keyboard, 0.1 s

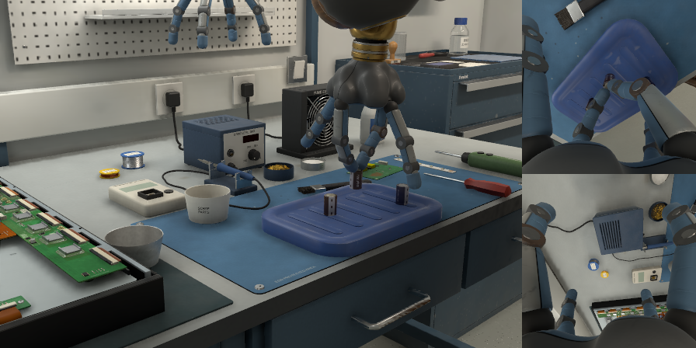R -96 78 1396, 1 100 0, -24 0 -97, 195, tips 0 -110 179, 109 0 179, 0 109 179, -109 0 179. L 169 273 1035, -6 100 7, 76 0 65, 2, tips 0 10 179, 128 0 172, 0 -12 179, -122 0 175. Camera 1168, 0 27 96, 100 1 0

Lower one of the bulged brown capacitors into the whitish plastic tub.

L> a17 r8 s1 x2
